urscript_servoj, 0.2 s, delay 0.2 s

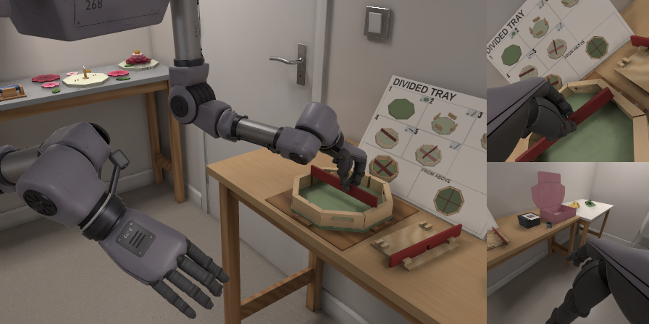R joints -18 12 130 31 -69 18, 379 -203 180, 0 50 -86, 100 0 0, 96, tips 15 -12 123, 26 105 124, 5 106 125, -16 106 122, -40 102 103. L joints -3 -3 91 -41 -76 73, 408 359 69, -2 7 -100, -38 -92 -5, 1, tips 15 -40 124, 21 -56 125, 5 -55 125, -12 -42 56, -28 -40 51. Torso joints 586. Base. Camera 754 -594 610, -51 74 -43, 83 56 -1
servoj([-0.3202, 0.2012, 2.2692, 0.5495, -1.2035, 0.3203]) # right
rq_move(0) # right
set_thumb([0.015, -0.012, 0.123]) # right
set_index([0.026, 0.105, 0.124]) # right
set_middle([0.005, 0.106, 0.125]) # right
set_ring([-0.016, 0.106, 0.122]) # right
set_little([-0.040, 0.102, 0.103]) # right
servoj([-0.0582, -0.0440, 1.5832, -0.7240, -1.3239, 1.2709]) # left
rq_move(253) # left
set_thumb([0.015, -0.040, 0.124]) # left
set_index([0.021, -0.056, 0.125]) # left
set_middle([0.005, -0.055, 0.125]) # left
set_ring([-0.012, -0.042, 0.056]) # left
set_little([-0.028, -0.040, 0.051]) # left
set_torso([0.586])
set_base([0.000, 0.000, 0.0000])

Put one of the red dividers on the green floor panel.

servoj([-0.0568, -0.0405, 1.5760, -0.7131, -1.3212, 1.2728]) # left
rq_move(255) # left
set_thumb([0.017, -0.057, 0.117]) # left
set_index([0.020, -0.047, 0.122]) # left
set_middle([0.005, -0.047, 0.121]) # left
set_ring([-0.012, -0.043, 0.056]) # left
set_little([-0.027, -0.040, 0.051]) # left
